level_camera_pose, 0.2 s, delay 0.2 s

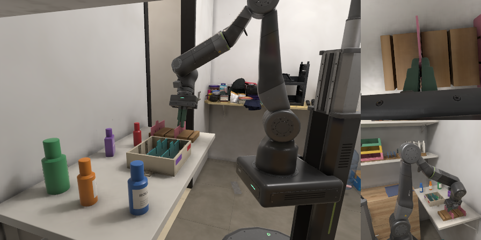R 3 231 836, -12 91 -39, -94 1 33, 2. Camera 284, 0 25 97, 100 0 0
R501558459488591461406501533002

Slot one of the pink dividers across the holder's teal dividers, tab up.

R500549456486591461407501536000
